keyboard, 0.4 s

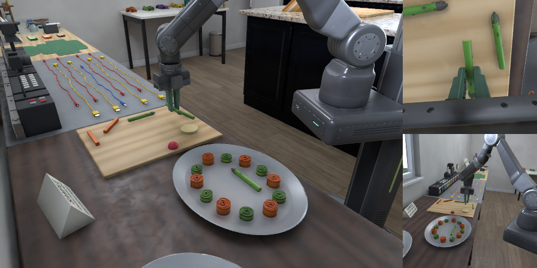R -100 391 894, 0 100 0, 84 0 54, 12. Camera 461, -1 49 87, 100 2 0

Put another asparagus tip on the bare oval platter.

> d36 r19 s86 x2
